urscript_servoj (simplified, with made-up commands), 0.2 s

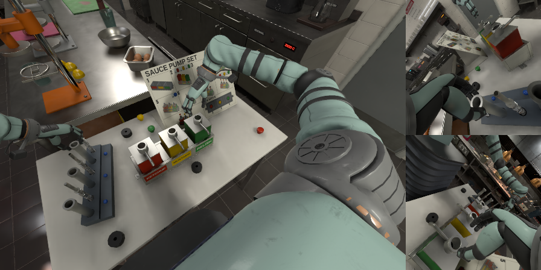R joints 44 69 -37 91 140 -95 -41, 444 -296 224, -1 0 -100, -6 100 0, 49, tips 13 8 105, 18 70 106, 3 70 105. L joints 61 30 -41 55 109 -81 -30, 591 118 164, -1 0 -100, -26 96 0, 24, tips 13 -20 104, 18 -56 105, 3 -57 105. Torso joints 334. Base. Head -36 51. Camera 78 -46 656, 47 -37 -80, -59 -81 3
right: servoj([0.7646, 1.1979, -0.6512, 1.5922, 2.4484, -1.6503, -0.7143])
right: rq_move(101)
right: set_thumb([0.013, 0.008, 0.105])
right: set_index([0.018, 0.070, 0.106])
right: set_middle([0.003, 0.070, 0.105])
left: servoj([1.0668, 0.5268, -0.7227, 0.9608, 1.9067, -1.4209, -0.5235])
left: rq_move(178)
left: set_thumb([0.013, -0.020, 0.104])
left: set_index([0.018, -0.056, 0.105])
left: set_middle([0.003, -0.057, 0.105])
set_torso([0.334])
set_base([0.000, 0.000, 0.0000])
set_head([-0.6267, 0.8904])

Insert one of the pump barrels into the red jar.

right: servoj([0.7637, 1.1986, -0.6508, 1.5933, 2.4483, -1.6497, -0.7145])
right: set_thumb([0.013, 0.009, 0.105])
right: set_index([0.018, 0.069, 0.106])
left: servoj([1.0947, 0.5602, -0.7198, 1.0175, 1.9345, -1.4653, -0.4512])
left: rq_move(224)
left: set_thumb([0.014, -0.033, 0.101])
left: set_index([0.017, -0.047, 0.103])
left: set_middle([0.004, -0.051, 0.103])
